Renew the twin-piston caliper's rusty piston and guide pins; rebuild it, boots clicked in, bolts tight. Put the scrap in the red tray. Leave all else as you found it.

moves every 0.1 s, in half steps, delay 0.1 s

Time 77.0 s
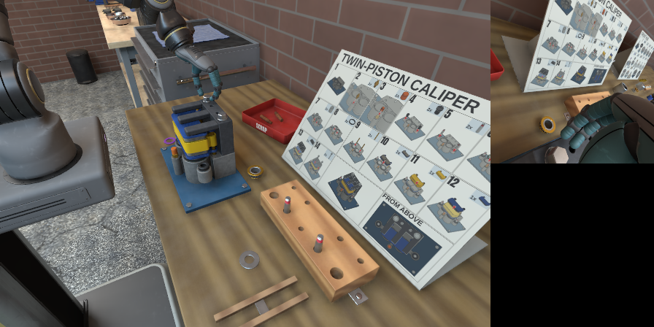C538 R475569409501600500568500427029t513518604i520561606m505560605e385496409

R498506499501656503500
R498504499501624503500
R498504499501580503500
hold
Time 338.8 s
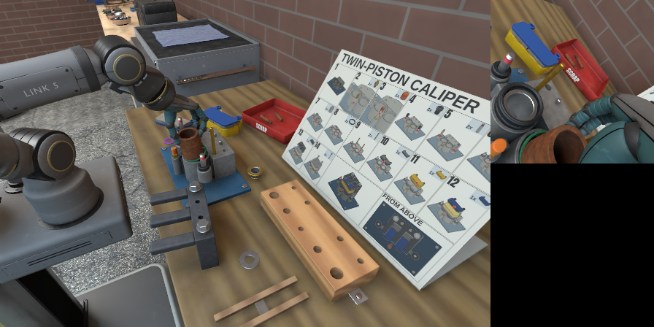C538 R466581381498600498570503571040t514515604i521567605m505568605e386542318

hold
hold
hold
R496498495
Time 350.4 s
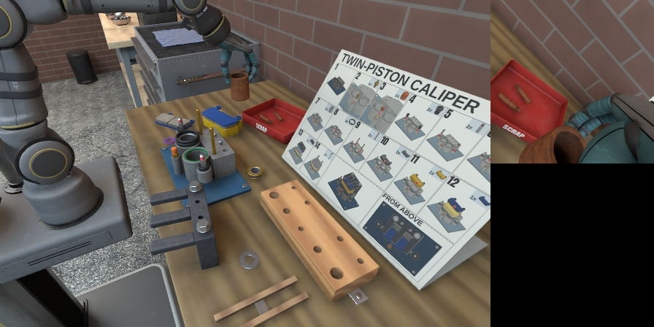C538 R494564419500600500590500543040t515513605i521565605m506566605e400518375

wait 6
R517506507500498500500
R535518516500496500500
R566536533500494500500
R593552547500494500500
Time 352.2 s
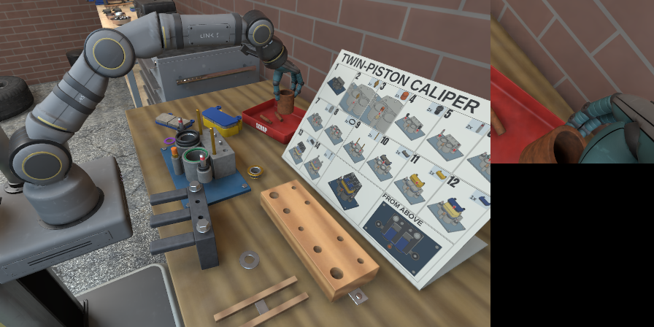C538 R529584437500600499586501550040t515513605i521565605m506566605e434542395

hold
hold
hold
R501496498
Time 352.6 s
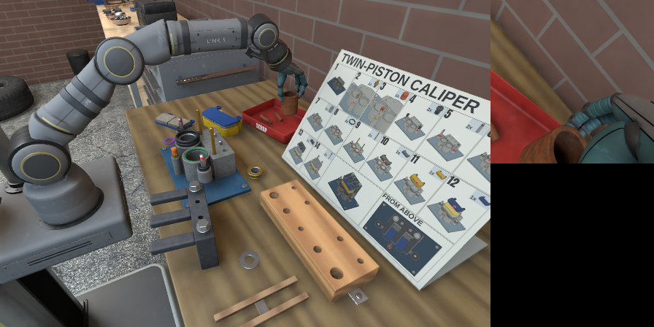C538 R530585438500600500586500551040t515513605i521565605m506566605e435544395

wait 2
R492510498
R488526498502500501500t503542482
R485548499
R489560499
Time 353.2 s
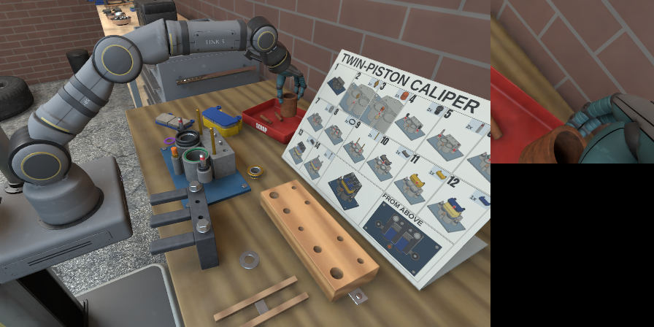C538 R529588438500600500586500551040t514513605i521565605m506566605e434542395

R494560499
R496556498
R498542499
R498532499
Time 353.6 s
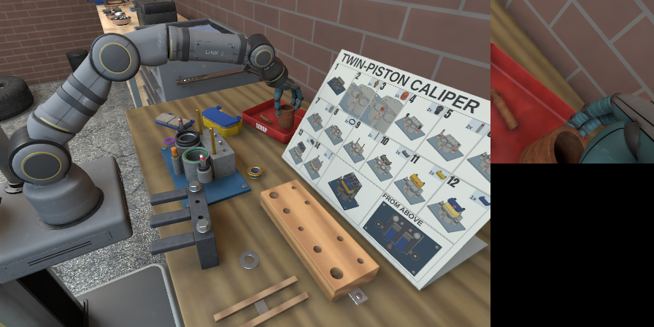C538 R528597438500600500586500551040t514513605i521565605m506566605e433542396

hold
hold
hold
hold
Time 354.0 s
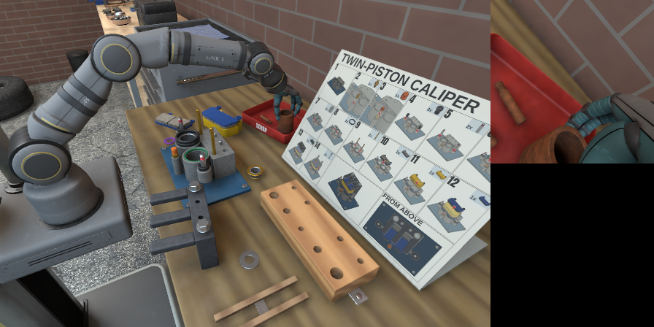C538 R528600438500600500586500551040t514513605i521565605m506566605e434542396

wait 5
Rt502523494i497486497m500490497
Rt500501500i500499500m500499500
Rt500499500i500501500m500501500
Rt500499500i500502500m500502500
Rt500499500i500502500m500502500
Rt500499500i500503500m500503500
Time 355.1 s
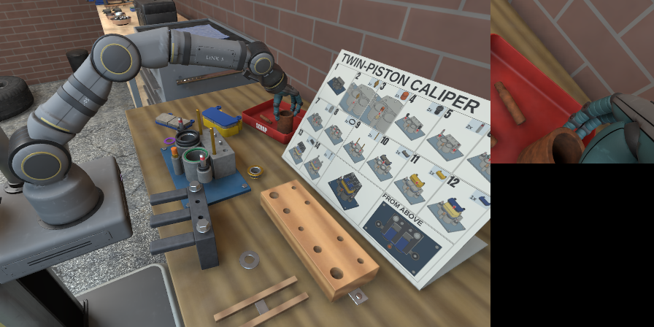C538 R528599438500600500586500551045t513510605i521567605m506568605e434542396

Rt500492499i500508500m500508500
Rt500489499i499512500m500513500
Ri499512500m499512500
Rt499494500i499506500m499507500
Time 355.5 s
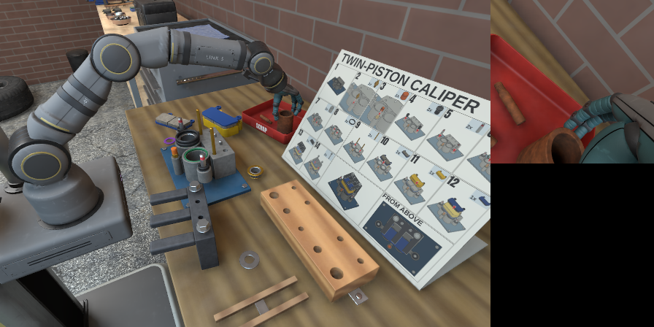C538 R528599438500600500586500551062t513502604i521576606m506577605e434542396

Rt499498501m499501500
hold
R501492498t500501500
R501480498m500499500
R501464498
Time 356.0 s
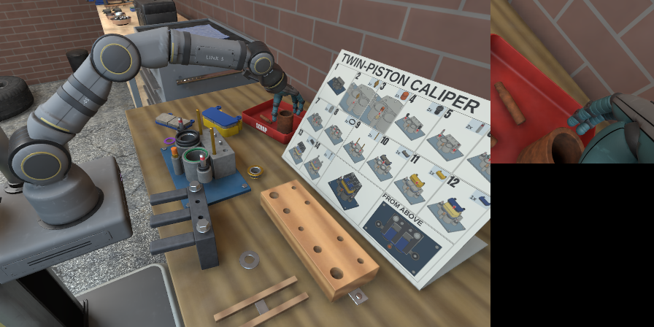C538 R528599438500600500586500551069t512499605i520580606m505580605e434542396

R499450497
R497430489500502500500e488488501
R489406474500506500500
R481386454500510500500
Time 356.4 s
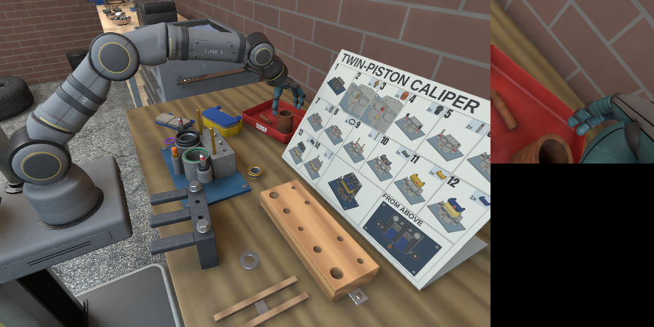C538 R528592437500600500586500550068t512499604i520580606m505580605e432541395

R474372437500516500500
R469368425499518502500
R466366419499520502500
R467364417499522502500
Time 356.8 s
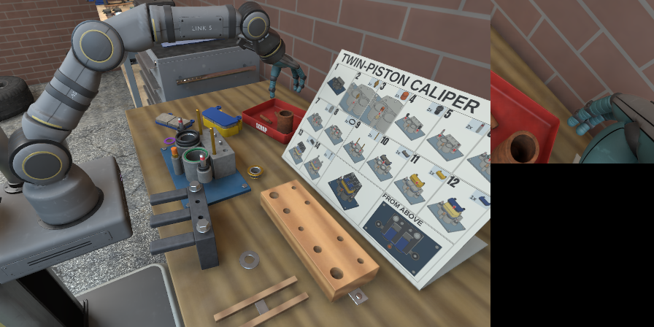C538 R524573429500600500590500544068t512499604i520580606m505580605e426533391

R468362415500522500500
R469366413500524500500
R471372408500524500500
R471394397499528502500
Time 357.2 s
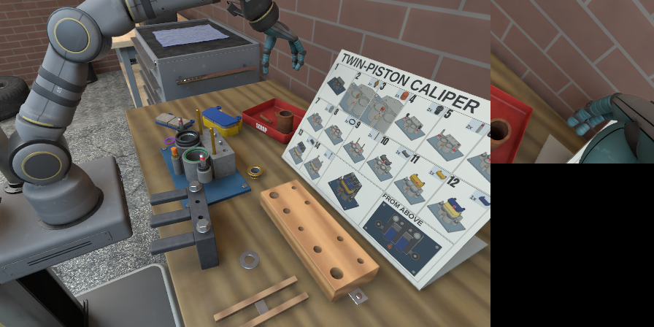C538 R519553416500600501594500533068t512499604i520580606m505580605e422529387

R473426380499534502500
R478470366499540502500
R483510356500544500500
R493542354500542500500
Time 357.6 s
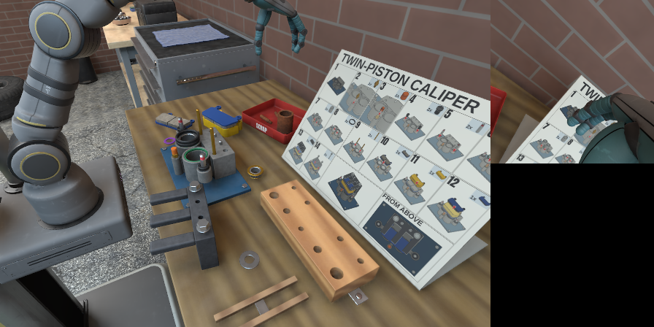C538 R515542398500600500599500516068t512499604i520580606m505580605e417525382

R501564356498536499500
R510574370498526499500
R516576388
R522582407
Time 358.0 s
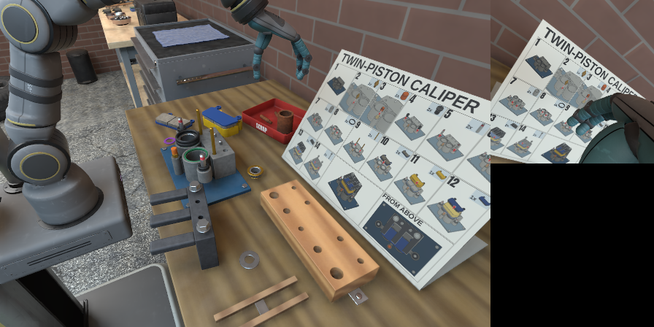C538 R515551377500600500600500498068t512499604i520580606m505580605e413522377

R527598419
R530616425
R531630428
R529622436
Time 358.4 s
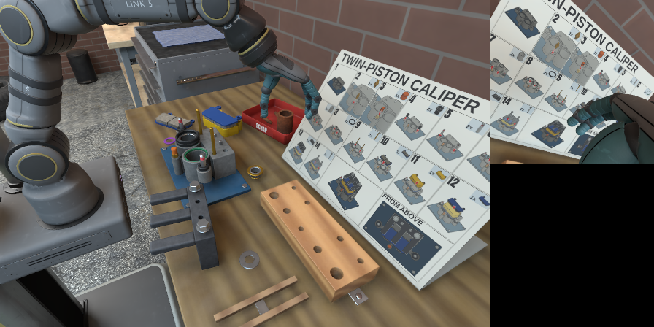C538 R519565365500600500600500496068t512499604i520580606m505580605e416523376

R525602448
R517572464
hold
R505520491
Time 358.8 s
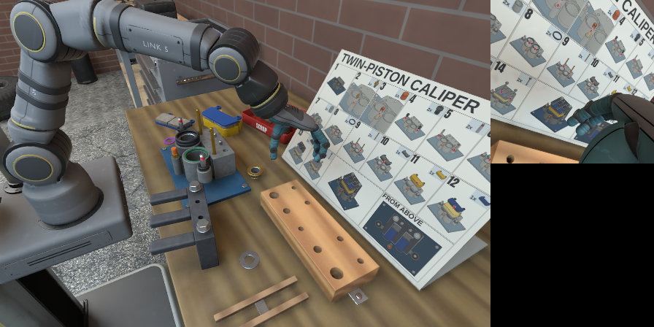C538 R523581357500600500600500496068t512499604i520580606m505580605e421526374

R502506496
hold
hold
hold
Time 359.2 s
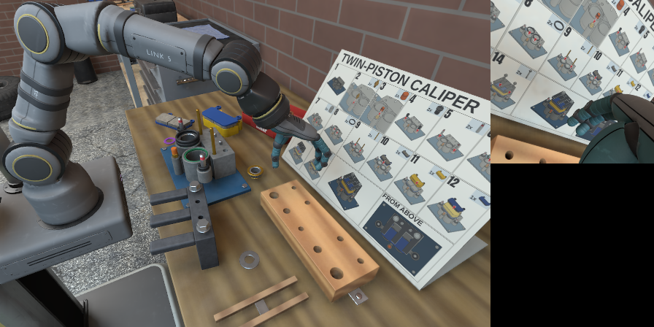C538 R523582356500600500600500496068t512499604i520580606m505580605e421526374

hold
hold
R501500503
hold
hold
R502500501
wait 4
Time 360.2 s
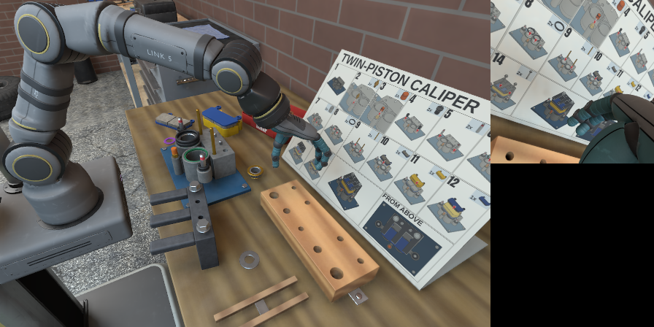C538 R523582356500600500600500496068t512499604i520580606m505580605e421526374

B499495500
B498485500
B497472499
B496461499
B494452498
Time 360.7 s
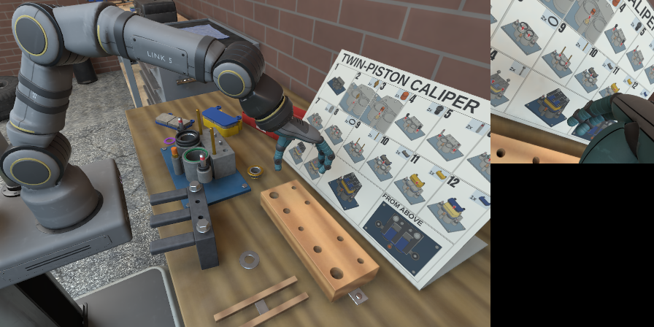C538 R525582350500600500600500496068t512499604i520580606m505580605e425526365

B493443498
B492436498
B492431498
B491428497
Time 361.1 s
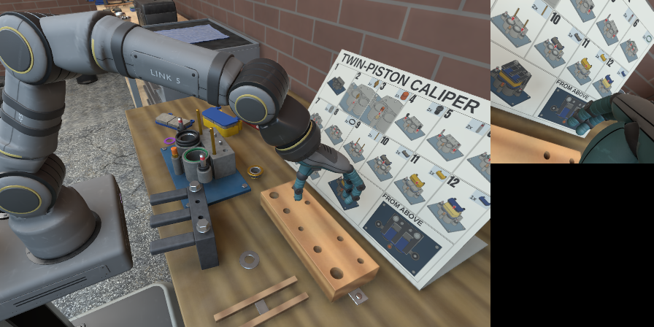C538 R533582327500600500600500495068t512499604i520580606m505580605e433526342

B491427497
B491428498
B491431498
B492436498
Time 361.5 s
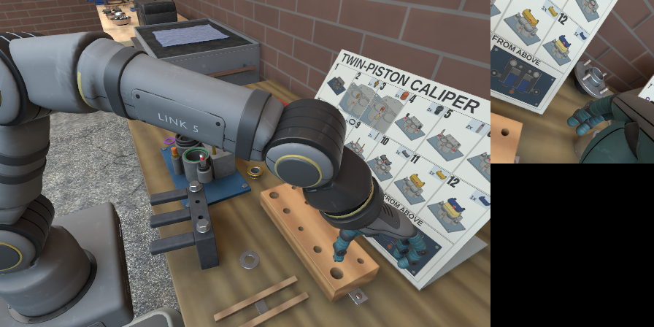C538 R542582298500600500600500495068t512499604i520580606m505580605e442526314

B493442498
B494451498
B495460499
B497471499
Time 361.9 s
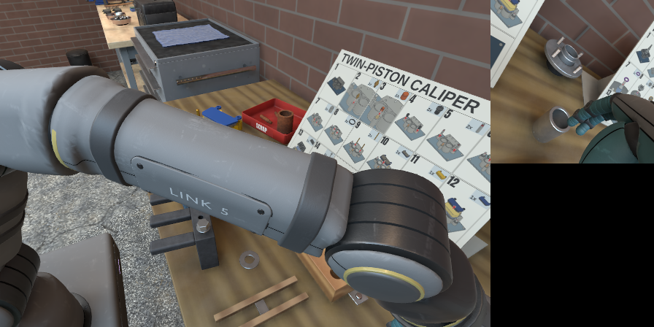C538 R549582276500600500600500494068t512499604i520580606m505580605e448526295

B498483500
hold
hold
hold
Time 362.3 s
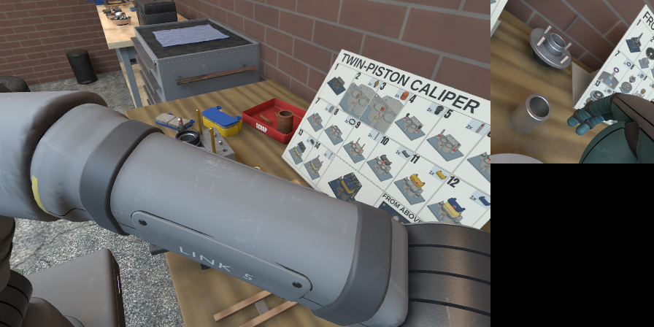C538 R551582270500600500600500494068t512499604i520580606m505580605e450526291

hold
hold
R517508507
R536516512
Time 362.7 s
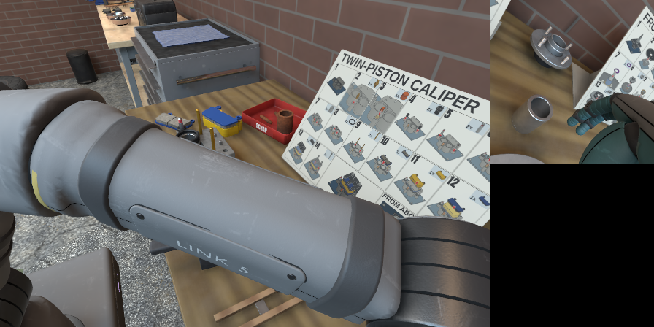C538 R551582271500600500600500494068t512499604i520580606m505580605e450526291

R567530524500498500500
R588540530
R590540531500498500500
R575536528
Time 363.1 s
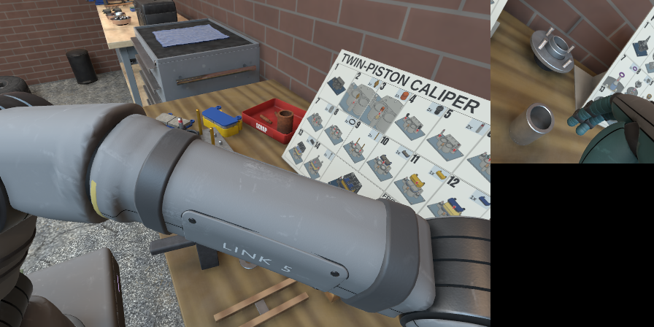C538 R560586274500600500600500495068t512499604i520580606m505580605e460533292

R547522518
R525512509
R510504503
hold
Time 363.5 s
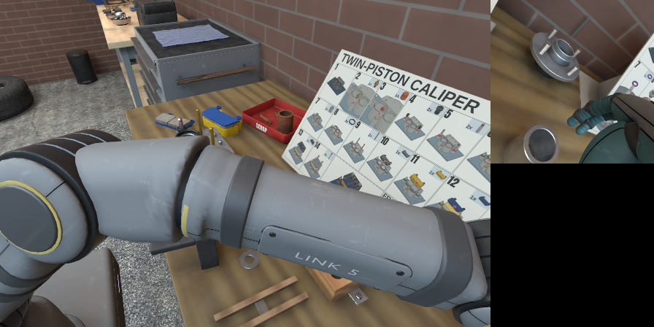C538 R568590277500600500600500495068t512499604i520580606m505580605e465538292

hold
hold
R510512507
R518528514
R523544517
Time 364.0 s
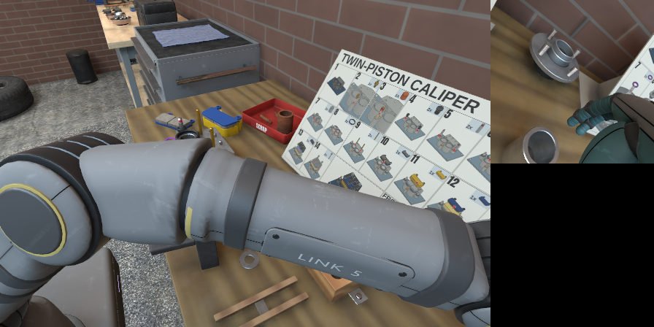C538 R569591277500600500600500495068t512499604i520580606m505580605e466539292

R519550515500498500500
R511552508
R504548505
R502534501
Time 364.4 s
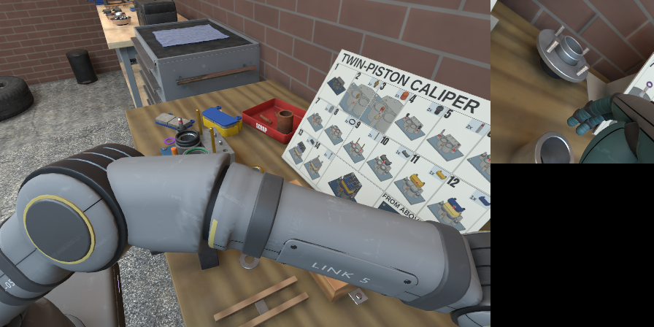C538 R571598279500600500600500496068t512499604i520580606m505580605e469542292

R500520500
hold
hold
hold
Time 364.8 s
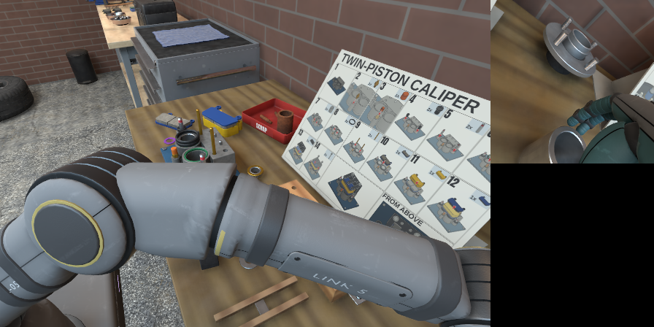C538 R571601279500600500600500496068t512499604i520580606m505580605e469543293

hold
Rt500507500i500496499m500495500
hold
Rt500507500i500496500m500495500
Rt500506500i500494500m500495500
Rt500506500i500493500m500495500
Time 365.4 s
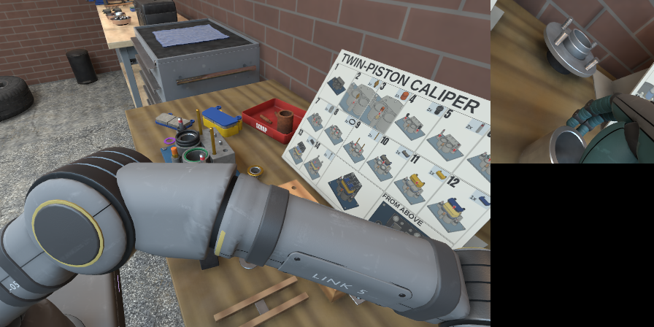C538 R571601279500600500600500496057t513506604i520576605m505575605e469543293

Rt500506500m500495500
Rt500505500i500495500m500495500
Rt500500501i500495500m500495500
Rt500499500i500495500m500495500
